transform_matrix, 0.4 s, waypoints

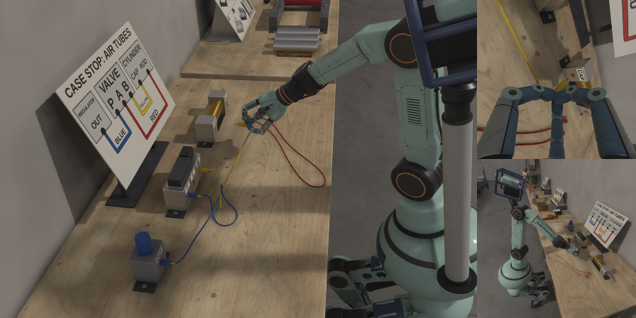R 467 -167 92, 74 0 -67, 41 -80 44, 1, tips 0 -10 133, 4 2 129, -8 6 134. Base. Camera 224 961 856, 19 -77 -61, -98 -19 -6
matrix: 0.536 0.408 0.739 0.467 0.603 -0.798 0.003 -0.167 0.591 0.444 -0.674 0.092; gripper: 0.001; thumb: 0.000 -0.010 0.133; index: 0.004 0.002 0.129; middle: -0.008 0.006 0.134
base: 0.000 0.000 0.000

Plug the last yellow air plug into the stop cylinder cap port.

matrix: 0.618 0.292 0.729 0.512 0.476 -0.878 -0.052 -0.201 0.625 0.380 -0.682 0.058; gripper: 0.000; thumb: 0.000 -0.001 0.126; index: -0.004 -0.002 0.123; middle: 0.005 -0.003 0.122
